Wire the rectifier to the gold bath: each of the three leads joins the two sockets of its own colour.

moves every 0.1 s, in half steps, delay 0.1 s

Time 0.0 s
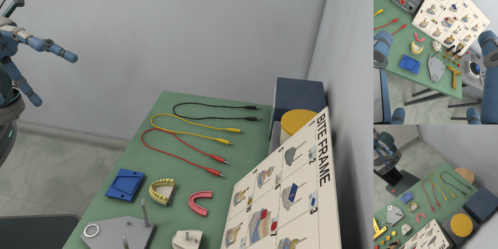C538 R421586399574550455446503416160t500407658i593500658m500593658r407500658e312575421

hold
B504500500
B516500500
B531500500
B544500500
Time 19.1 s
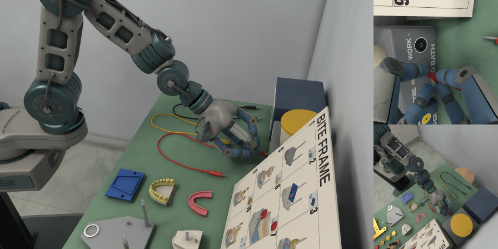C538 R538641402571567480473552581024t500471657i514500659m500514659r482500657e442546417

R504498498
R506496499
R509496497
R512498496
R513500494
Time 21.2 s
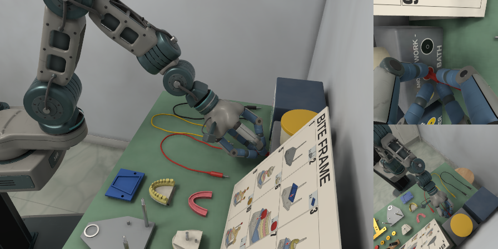C538 R542641401571567480473552581024t500472657i515500659m500514659r482500657e444547416

Ri510500497m500511497
R499494502t500502500i505500499m500506499
R497486501i501500500m500501500
R494476501501502503500i498500501m500498501
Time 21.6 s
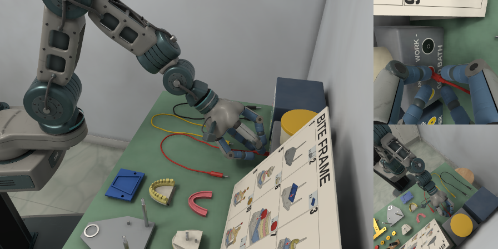C538 R542640401571567480473553581027t500478657i524500657m500524657r479500657e444547416

R490466508503504507500
R483462520504506512500
R467464540506510516500
R454470561507512519500
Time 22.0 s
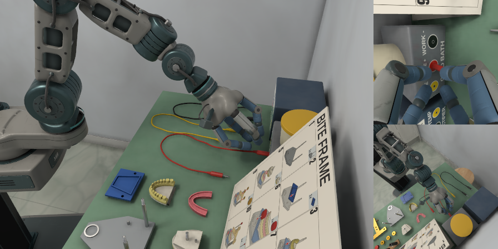C538 R539633404567572479473549583025t500478658i522500657m500522657r478500657e438545417

R445484574507512519500
R443496577509512520500
R446508572509512520500
R453514565506510520500
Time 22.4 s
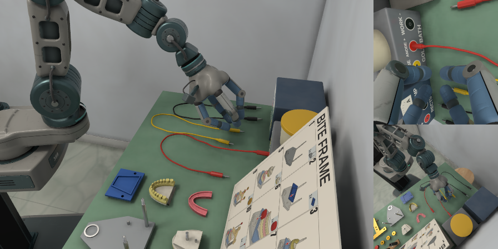C538 R527630419555581478474541588025t500478658i522500657m500522657r478500657e430543424

R464516553507510519500
R473512538506508516500
R485506519
hold
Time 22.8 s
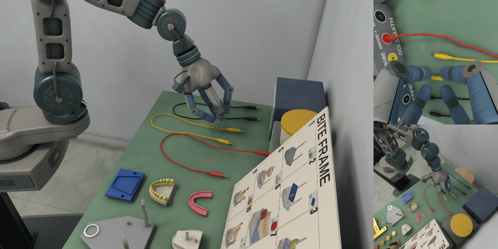C538 R519633429543588479476534591025t500478657i522500657m500522657r478500657e429543429

hold
hold
R511516483
R521532468502500501500
R525544461
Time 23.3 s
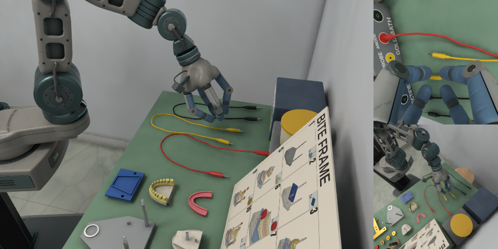C538 R520634428543588479475534591025t500478657i522500657m500522657r478500657e431543429

R521548468
R510544480500498500500
R504536491
R500526500
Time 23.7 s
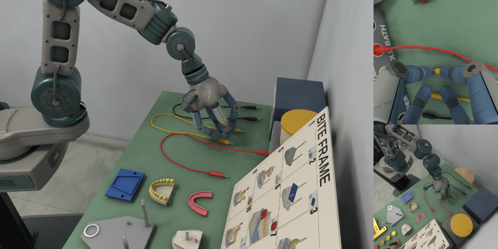C538 R524644421542588479475533591025t500478657i522500657m500522657r478500657e439545427

R499518502
R499510502
hold
hold
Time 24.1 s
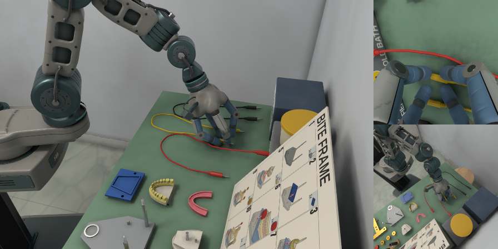C538 R524648421542588479475533591025t500478657i522500657m500522657r478500657e441546427

hold
Rt500496500i493500500m500493500r504500500
hold
Rt500496500
Rm500497500
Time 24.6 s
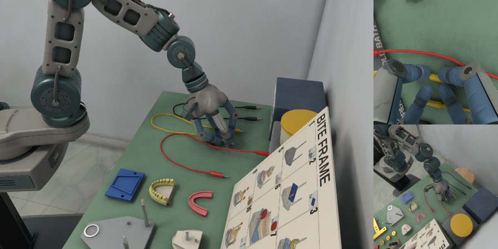C538 R524648421542588480475533591023t500475657i517500658m500517658r481500658e441546427

Ri498500500
hold
hold
hold
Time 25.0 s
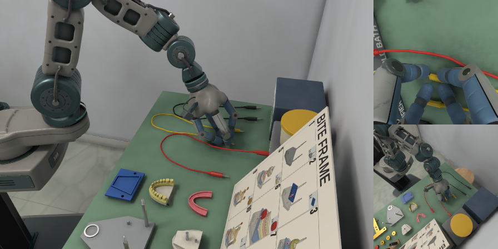C538 R524648421542588480475533591024t500474658i516500658m500517658r482500657e441546427

hold
Ri493500500m500493500
hold
hold
Ri489500496m500490497
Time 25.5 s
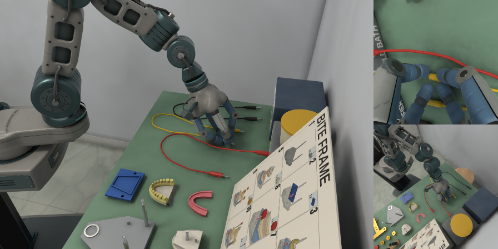C538 R524648421542588480475533591023t500474658i515500660m500515660r482500657e441546427

Ri488500494m500487494
Ri490500495m500487493
R501502498
hold
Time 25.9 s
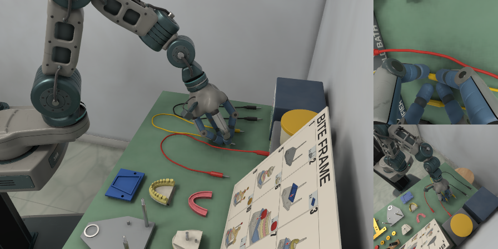C538 R524648422542588480475533591021t500474658i513500660m500513659r482500657e441546427

hold
R501496498i500500498m500499498
R501486498i502500499m500500498
R499476497501496498500i503500499m500501498
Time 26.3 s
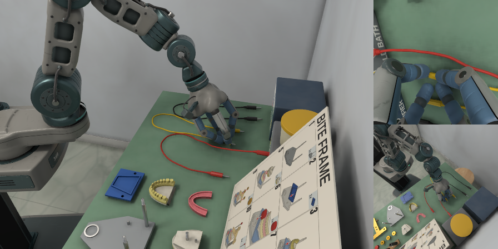C538 R524647421542588480475533591020t500474658i513500659m500512658r482500657e441546427

R500468496502492497500i500500498m500499498
R515462488503488495500i498500499m500499500
R531462482503488495500m500499501
R526476486502492497500i498500500
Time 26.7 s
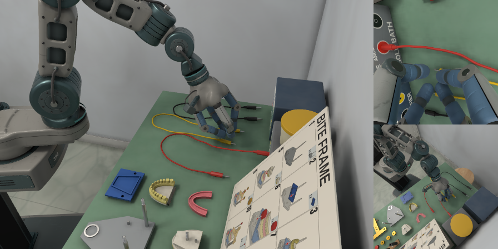C538 R526640420546587484470533590019t500474658i514500657m500512656r482500657e437544424

Ri498500500
hold
Rt500505500i504500500m500505500r496500500
R496504502499502502500i509500500m500510500
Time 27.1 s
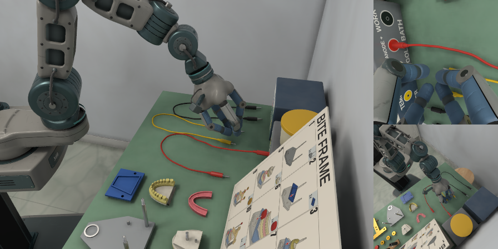C538 R529638419547587485468532589019t500474658i513500658m500512658r482500657e437544422

R490508508t500504500
R487518513498504503500
R484526514498506503500
R488532511496506502500
